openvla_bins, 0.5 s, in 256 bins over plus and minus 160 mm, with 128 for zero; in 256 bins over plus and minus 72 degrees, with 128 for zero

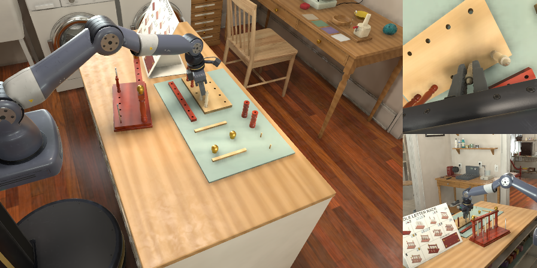R 6 -182 1340, 19 67 72, 17 70 -70, 12. Base. Camera 891, 4 -70 -71

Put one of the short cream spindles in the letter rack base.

126 102 101 128 128 128 1 128 128 128
